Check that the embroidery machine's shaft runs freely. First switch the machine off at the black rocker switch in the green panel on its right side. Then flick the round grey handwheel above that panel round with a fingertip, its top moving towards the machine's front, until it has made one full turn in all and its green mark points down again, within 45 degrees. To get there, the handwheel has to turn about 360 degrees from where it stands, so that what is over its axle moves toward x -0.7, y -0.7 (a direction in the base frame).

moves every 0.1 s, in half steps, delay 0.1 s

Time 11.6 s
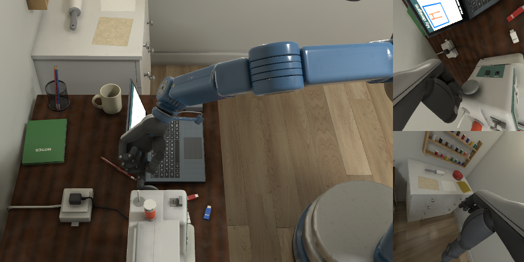C548 R546772688500600500428500569137t521484675i530648677m506649678r482650673l460647646e661773681 L476816478492538408568434467000t530437614i524428678m509438605r486443594l468445585e556694469

L556476494i501504499e514478489
L532476493
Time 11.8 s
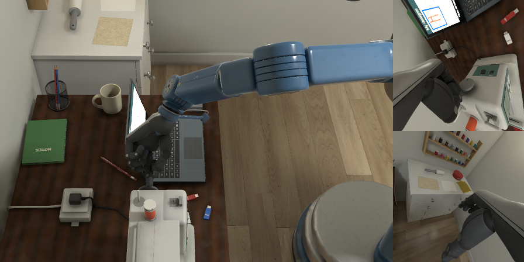C548 R546772688500600500428500569137t521484675i530648677m506649678r482650673l460647646e661773681 L481815478493538408567434467000t530437614i525434676m509438605r486443594l468445585e558692466

Li500499500
L504496500i499497501
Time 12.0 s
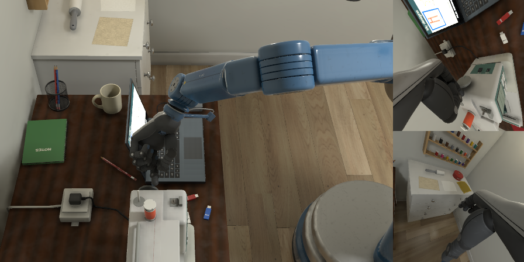C548 R546772688500600500428500569137t521484675i530648677m506649678r482650673l460647646e661773681 L484813477493538408567434467000t530437614i525435676m509438605r486443594l468445585e560689465

hold
L504496504
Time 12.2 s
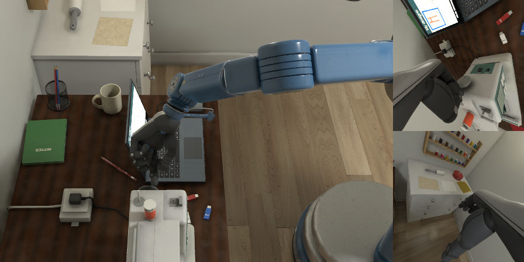C548 R545772688500600500428500569137t521484675i530648677m506649678r482650673l460647646e661773681 L484813478494538408567433468000t530437614i524432677m509438605r486443594l468445585e560689465

L505492516
L507492532
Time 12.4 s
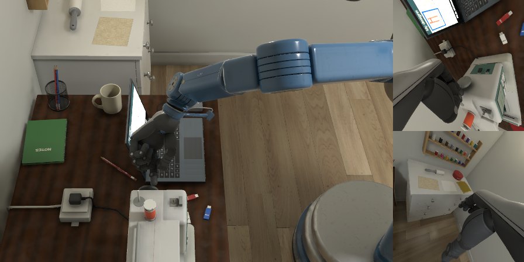C548 R545772689500600500428500569137t521484675i530648677m506649678r482650673l460647646e661773681 L484813478494538408567433468000t530437614i524432677m509438605r486443594l468445585e560689466

L504492548
L504494558
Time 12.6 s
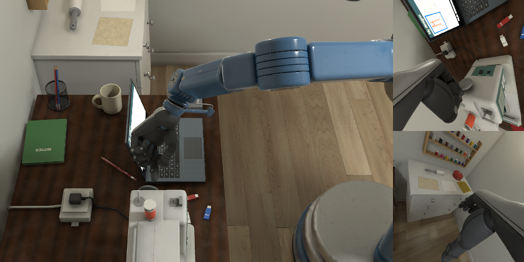C548 R546772688500600500428500569137t521484675i530648677m506649678r482650673l460647646e661773681 L484812482494537407567433468000t530437614i524432677m509438605r486443594l468445585e559689468

L500494560
L498494556
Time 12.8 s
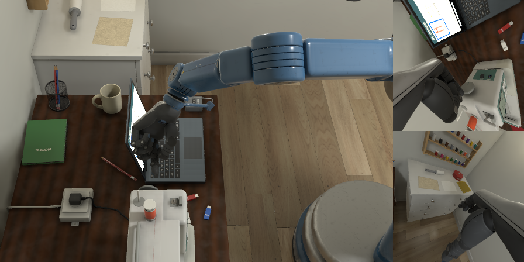C548 R545772688500600500428500569137t521484675i530648677m506649678r482650673l460647646e661773681 L484812489494537407567433469000t530437614i524432677m509438605r486443594l468445585e557689472

L496494546
L497494536
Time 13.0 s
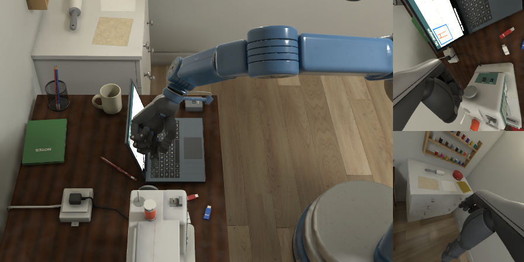C548 R545772688500600500428500569137t521484675i530648677m506649678r482650673l460647646e661773681 L483812495494537407567433469000t530437614i524432677m509438605r486443594l468445585e555689477

L501496518
hold
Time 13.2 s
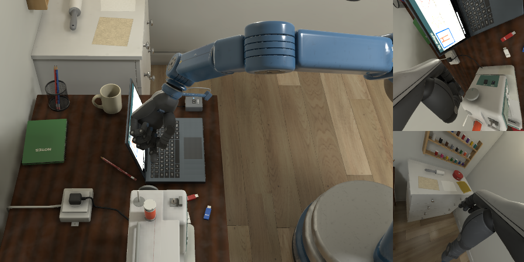C548 R545772688500600500428500569137t521484675i530648677m506649678r482650673l460647646e661773681 L482812498494537407567433469000t530437614i524432677m509438605r486443594l468445585e553689480

hold
hold
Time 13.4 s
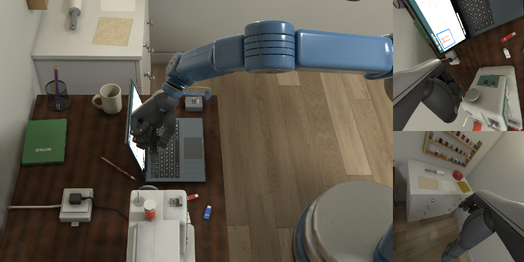C548 R545772688500600500428500569137t521484675i530648677m506649678r482650673l460647646e661773681 L482812498494537407567433469000t530437614i524432677m509438605r486443594l468445585e553689481

L502496500i500499500
Lt500499512i499486503m500500507r500501502
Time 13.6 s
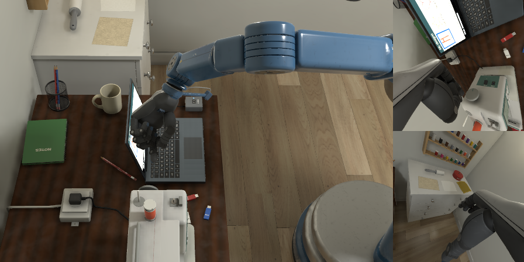C548 R546772688500600500428500569137t521484675i530648677m506649678r482650673l460647646e661773681 L482812498494537407567433468000t530437614i524432677m509438605r486443594l468445585e553689480

Lt497514544i499467506m498491535r500502522l501503510
Lt493549561i502440504m497456563r498481559l500498541
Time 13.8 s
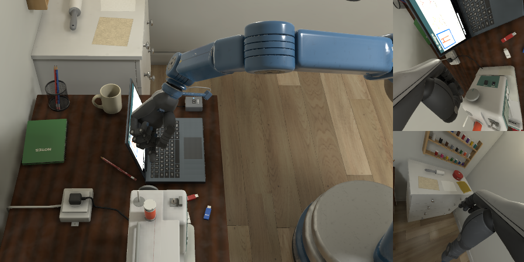C548 R545772688500600500428500569137t521484675i530648677m506649678r482650673l460647646e661773681 L482812498494537407567433468000t530437622i524423679m509439611r486444596l468445585e553689481

Lt492574544i504443499m493421559r497438574l496460566
L504496500t495562516i506463496m498427532r497411551l491416550
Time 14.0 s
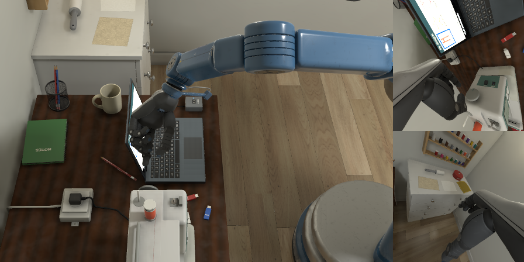C548 R546772688500600500428500569137t521484675i530648677m506649678r482650673l460647646e661773681 L482812498494537407567433468048t525467671i524383683m504413661r484437640l470447615e553689481

Lt499529500i504478495m502464507r499430517l493420518
Lt500510498m503485500r500467499l498450492
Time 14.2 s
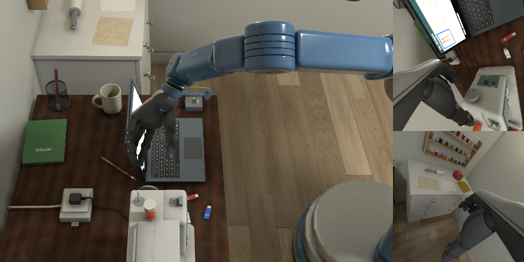C548 R545772688500600500428500569137t521484675i530648677m506649678r482650673l460647646e661773681 L482812498494537407567433468130t521511677i528360679m504360678r482370676l462384656e553689481

Li501494498r500489498l500482493
Ll500492496
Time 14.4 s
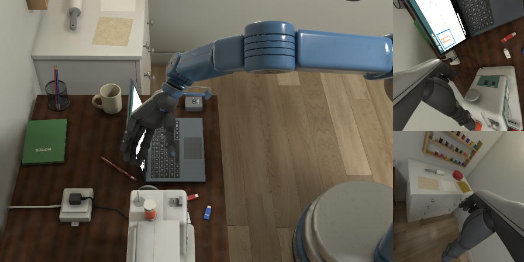C548 R545772688500600500428500569137t521484675i530648677m506649678r482650673l460647646e661773681 L482812498494537407567433468136t522514676i529352677m506354678r482353674l460358648e553689481

hold
hold
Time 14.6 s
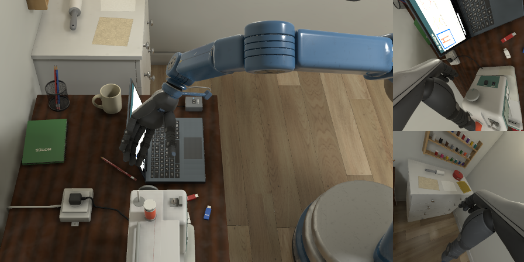C548 R545772688500600500428500569137t521484675i530648677m506649678r482650673l460647646e661773681 L482812498494537407567433468136t522515675i530352677m506351678r482350673l460354646e553689481

hold
hold
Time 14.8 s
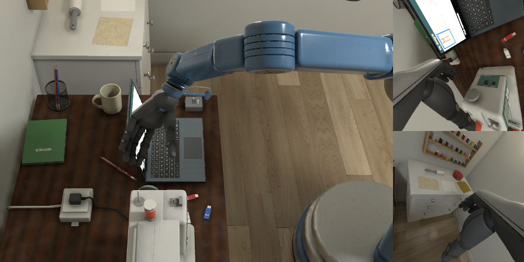C548 R545772688500600500428500569137t521484675i530648677m506649678r482650673l460647646e661773681 L482812498494537407567433468136t522516675i530352677m506351678r482350673l460353646e553689481

hold
hold
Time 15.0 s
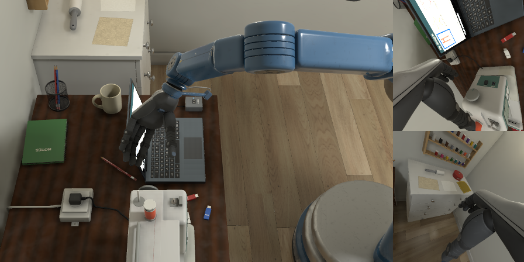C548 R545772688500600500428500569137t521484675i530648677m506649678r482650673l460647646e661773681 L482812498494537407567433468136t522516675i530352677m506351678r482350673l460353646e553689481

hold
hold
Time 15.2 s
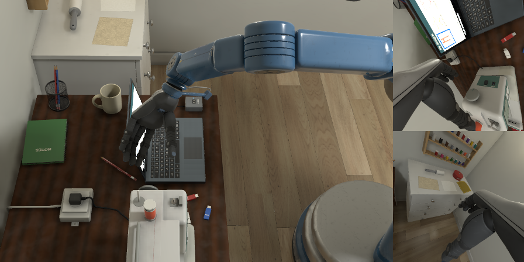C548 R545772688500600500428500569137t521484675i530648677m506649678r482650673l460647646e661773681 L482812498494537407567433468136t522516675i530352677m506351678r482350673l460353646e553689481

hold
hold
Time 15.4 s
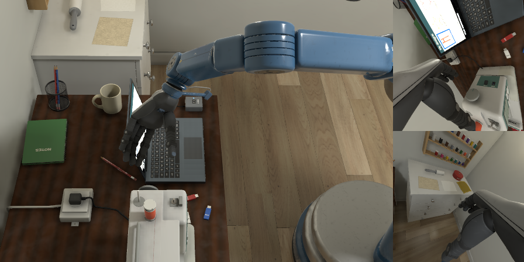C548 R545772688500600500428500569137t521484675i530648677m506649678r482650673l460647646e661773681 L482812498494537407567433468136t522516675i530352677m506351678r482350673l460353646e553689481

done
